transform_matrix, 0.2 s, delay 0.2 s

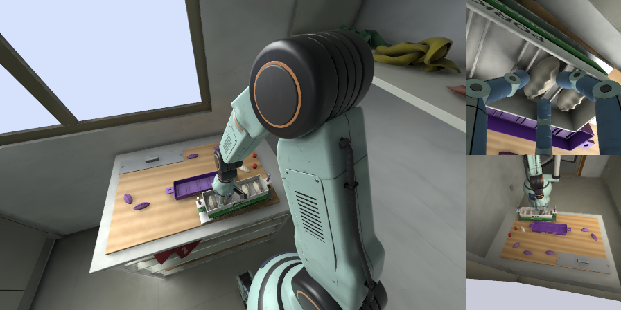R 359 123 908, 2 11 -99, -5 99 11, 35, tips 0 -27 147, 21 13 146, -21 13 146. Base. Camera 44 185 1552, 62 -21 -76, -32 -95 0
matrix: -0.999 -0.050 0.017 0.359 -0.047 0.993 0.107 0.123 -0.022 0.106 -0.994 0.908; gripper: 0.035; thumb: 0.000 -0.027 0.147; index: 0.021 0.013 0.146; middle: -0.021 0.013 0.146
base: 0.000 0.000 0.000

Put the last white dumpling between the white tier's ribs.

matrix: -0.999 -0.050 0.017 0.359 -0.048 0.993 0.107 0.123 -0.022 0.106 -0.994 0.933; gripper: 0.038; thumb: 0.000 -0.026 0.147; index: 0.024 0.013 0.147; middle: -0.023 0.013 0.147
